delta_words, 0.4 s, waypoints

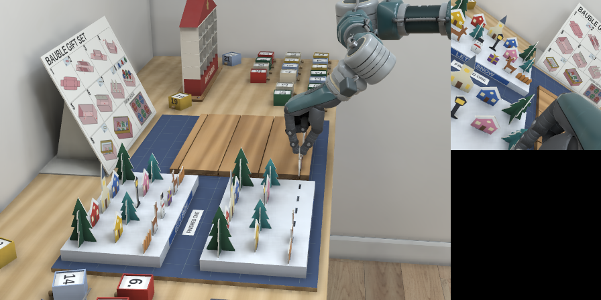R 132 522 1232, -11 99 3, -94 -11 33, 0, tips 15 38 124, 18 50 125, 6 45 63, -10 42 56, -22 41 51. Base. Camera 654, -1 39 92, 100 2 0

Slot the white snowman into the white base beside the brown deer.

R left 17 down 15 near 102 tipaway 0t501509497i501491496m500500500r500500500l501499501
